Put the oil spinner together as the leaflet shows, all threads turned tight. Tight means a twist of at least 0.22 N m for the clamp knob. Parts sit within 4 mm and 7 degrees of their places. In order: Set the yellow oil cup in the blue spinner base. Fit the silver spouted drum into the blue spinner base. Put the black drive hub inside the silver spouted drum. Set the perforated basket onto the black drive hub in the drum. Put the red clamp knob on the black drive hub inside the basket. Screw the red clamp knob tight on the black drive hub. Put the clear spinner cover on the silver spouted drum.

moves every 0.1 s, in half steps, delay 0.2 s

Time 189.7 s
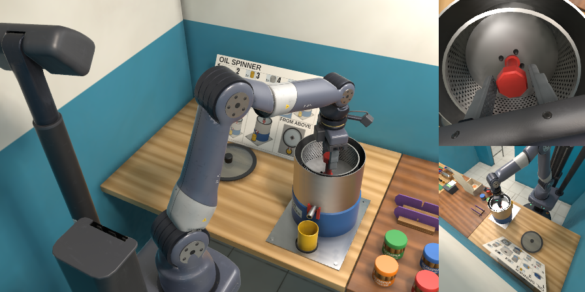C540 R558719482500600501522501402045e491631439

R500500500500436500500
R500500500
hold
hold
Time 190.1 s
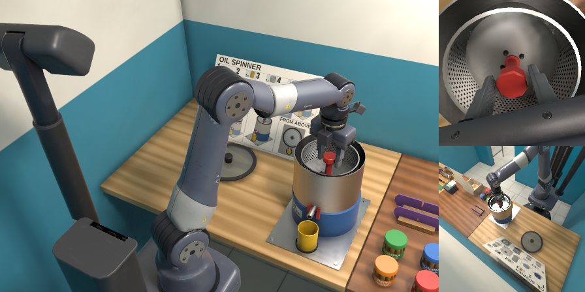C540 R558719483500600501571501430045e491631439

R499498499499500499460
R499498499499500499460
R499500499500500500460
hold
hold
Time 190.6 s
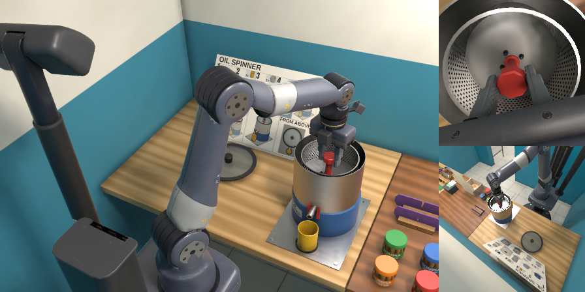C540 R558719482501600500571500430035e491631439

hold
R499500499501520501500
R499500499501552501500
R499500499501574501500
R499500499501582501500
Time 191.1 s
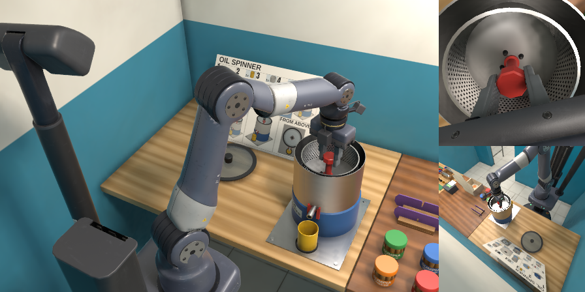C540 R558719482501600500567500426034e491631439

R500500500501584501500
R500500500501584501500
R500500500503582500500
R500500500503582500500
